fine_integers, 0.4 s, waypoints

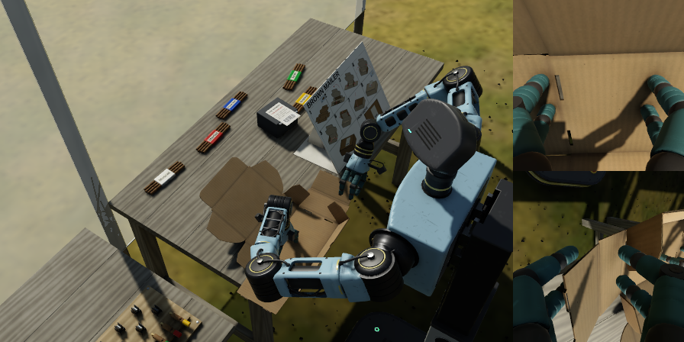R 361 -221 65, -2 54 -84, -3 84 54, 40, tips 19 -28 131, 19 28 131, -19 28 131, -19 -29 131. L 444 69 16, 0 0 -100, -1 -100 0, 100, tips 19 58 131, 19 -58 131, -19 -58 132, -19 57 132. Base. Camera -124 867 1495, 42 -52 -75, -81 -58 -6
36116,-22097,6457,454,-30072,-8745,3959,1866,-2795,13124,1857,2784,13116,-1857,2796,13130,-1857,-2918,13130,44434,6942,1573,31406,-134,6,10012,1864,5797,13131,1857,-5835,13117,-1857,-5791,13154,-1857,5741,13160,0,0,0

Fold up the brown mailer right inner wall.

39774,-14671,12900,508,-30849,-5707,3946,1866,-2859,13155,1857,2739,13164,-1857,2764,13125,-1857,-2748,13088,44318,7032,486,31410,-275,75,9938,1889,5815,13106,1857,-5792,13140,-1857,-5080,13316,-1857,5642,13247,12,1,0
